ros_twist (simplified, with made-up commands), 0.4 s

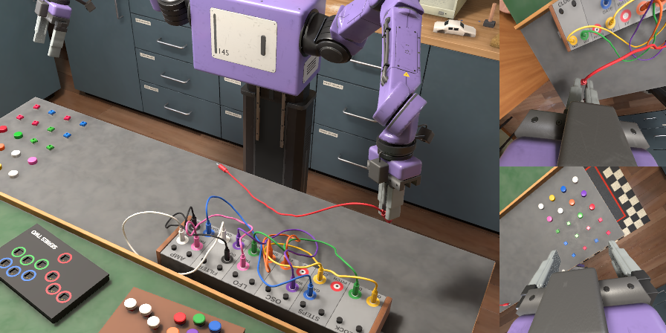R 355 -473 241, 39 -19 -90, -43 -90 0, 94. L 526 538 204, 13 10 -99, -56 -81 -16, 10. Base. Camera 1394 691 972, -70 -37 -62, -46 89 0

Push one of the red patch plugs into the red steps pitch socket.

right_twist: {linear: {x: 0.000, y: 0.000, z: 0.000}, angular: {x: 0.00, y: 0.00, z: 0.00}}
right_gripper: {position: 0.094}
left_twist: {linear: {x: 0.113, y: -0.080, z: -0.091}, angular: {x: -0.32, y: -0.47, z: 0.46}}
left_gripper: {position: 0.000}
cmd_vel: {linear: {x: 0.000, y: 0.000}, angular: {z: 0.000}}
